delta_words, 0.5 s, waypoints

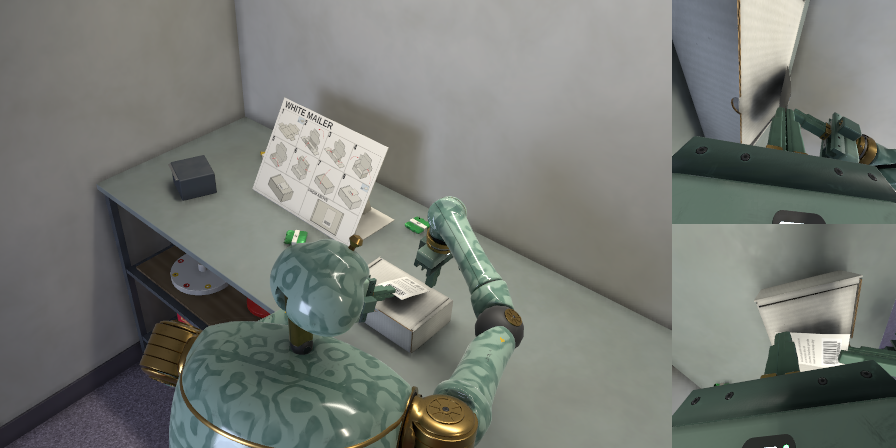R 219 1106 1259, -8 99 10, -70 1 -72, 0. L 118 1117 1235, 78 31 54, 22 -95 23, 0. Base. Camera 2053, 0 60 80, 100 1 0

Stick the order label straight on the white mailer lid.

R left 34 down 26 away 34 tipnear 4 tipright 4 open 1 L left 5 down 21 near 5 close 1 B500500500
